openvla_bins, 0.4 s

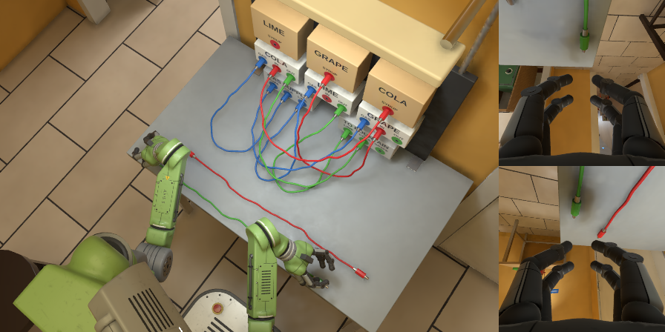R 210 306 1432, 70 50 51, 40 -87 30, 28, tips 19 -21 147, 18 22 147, -18 22 147, -18 -21 146. L -334 -57 1629, -49 -10 87, -60 76 -24, 28, tips 19 22 147, 18 -22 147, -18 -22 147, -18 22 147. Base. Camera 1571, -9 -36 -93

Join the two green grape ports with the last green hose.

129 130 127 129 128 128 56 128 128 128 128 128 128 128 128 128 128 128 128 129 129 126 129 128 128 56 128 128 128 128 128 128 128 128 128 128 128 128 127 127 128
